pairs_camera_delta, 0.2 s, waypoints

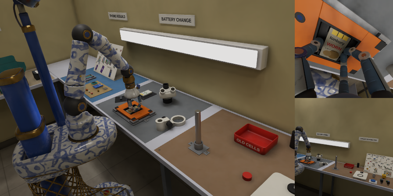R -75 72 1392, 16 90 41, 57 25 -78, 37, tips 0 -62 147, 7 4 147, -8 4 146. Base. Camera 715, -12 -88 -45

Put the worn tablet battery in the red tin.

position x=+1 y=+4 z=+2 grip=-1 thumb thumb_x=+0 thumb_y=+0 thumb_z=+0 index index_x=+0 index_y=+0 index_z=+0 middle middle_x=+0 middle_y=+0 middle_z=+0
